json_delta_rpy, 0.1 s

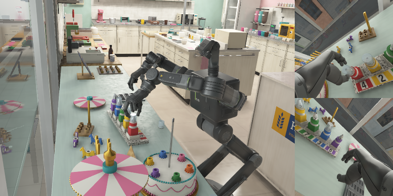R 402 -302 149, 0 -1 -100, 100 -7 0, 47, tips 15 16 124, 23 77 125, 7 78 125, -10 40 66, -21 39 59. L 590 91 152, 1 4 -100, -100 -3 -1, 34, tips 13 -22 124, 23 -70 125, 6 -73 125, -10 -43 56, -22 -41 51. Base. Camera 1101 1290 724, -41 -84 -35, -90 42 5

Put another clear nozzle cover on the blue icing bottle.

{"right": {"position": {"x": -2.6, "y": 27.0, "z": -6.4}, "rotation": {"roll": -0.3, "pitch": 0.3, "yaw": 2.9}}, "left": {"position": {"x": -7.9, "y": 19.6, "z": 9.1}, "rotation": {"roll": 0.2, "pitch": -0.2, "yaw": 3.2}, "grip": 0.44, "thumb": {"thumb_x": 0.2, "thumb_y": -5.5, "thumb_z": 0.0}, "index": {"index_x": 0.2, "index_y": 4.2, "index_z": 0.0}, "middle": {"middle_x": 0.0, "middle_y": 4.3, "middle_z": 0.0}, "ring": {"ring_x": 0.0, "ring_y": 1.3, "ring_z": 4.3}, "little": {"little_x": -1.1, "little_y": 0.3, "little_z": 2.2}}}
